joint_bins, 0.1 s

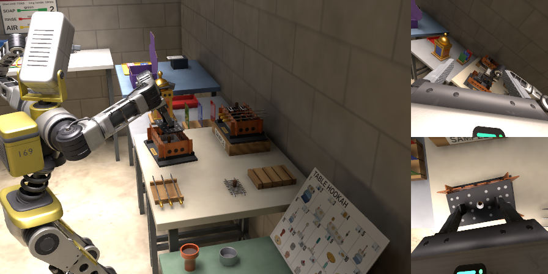R joints 105 -5 -103 63 -94 81 82, 552 60 995, 39 -9 -91, -23 -97 0, 80. L joints 67 104 18 142 -74 83 71, 253 278 1300, 97 -4 -23, 3 -96 29, 110. Torso joints 377. Base. Camera -352 -1466 1705, 54 74 -41, 81 -59 -1

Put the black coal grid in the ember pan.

126 127 127 126 128 127 128 161 128 128 128 128 128 128 128 255 128 128 128 128
